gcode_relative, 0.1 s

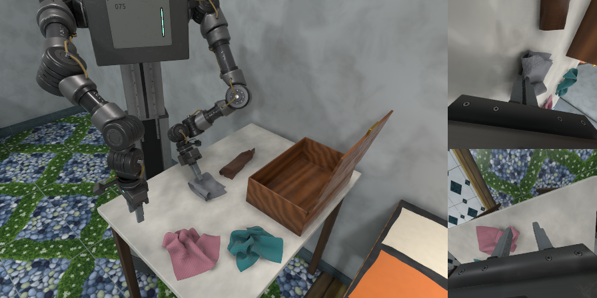R 612 -136 142, 0 0 -100, -94 -34 0, 43. L 379 138 25, 58 27 -77, 70 32 64, 3. Base. Camera 1277 -127 822, -76 31 -57, 36 93 4

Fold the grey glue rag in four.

T2 G91 G1 X0.0 Y0.0 Z0.0 A0.2 B0.1 C0.0 S5.0
